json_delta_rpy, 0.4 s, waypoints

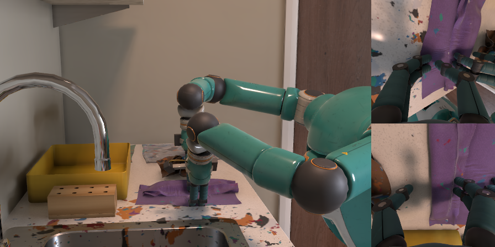R 490 -52 22, -1 -1 -100, 0 100 -1, 82, tips 0 -50 145, 12 49 147, -12 49 147. L 496 72 20, 1 -53 -84, -1 -84 53, 6, tips 0 12 145, 12 -11 147, -12 -11 146. Base. Camera 637 1159 412, -11 -98 -18, -99 11 -1

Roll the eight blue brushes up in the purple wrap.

{"right": {"position": {"x": 0.3, "y": -0.2, "z": -0.7}, "rotation": {"roll": -0.2, "pitch": 0.0, "yaw": 0.0}, "grip": 0.64, "thumb": {"thumb_x": 0.0, "thumb_y": -0.7, "thumb_z": 0.0}, "index": {"index_x": 0.0, "index_y": -1.5, "index_z": 0.1}, "middle": {"middle_x": 0.0, "middle_y": -1.3, "middle_z": 0.1}}, "left": {"position": {"x": -0.1, "y": 15.4, "z": -2.7}, "rotation": {"roll": 0.2, "pitch": 0.2, "yaw": 0.0}, "grip": 0.10, "thumb": {"thumb_x": 0.0, "thumb_y": 0.1, "thumb_z": 0.0}, "index": {"index_x": 0.0, "index_y": -5.7, "index_z": 1.9}, "middle": {"middle_x": 0.0, "middle_y": -7.5, "middle_z": 2.2}}, "base": {"forward": -0.1, "left": 0.2, "turn_left": 0.0}}
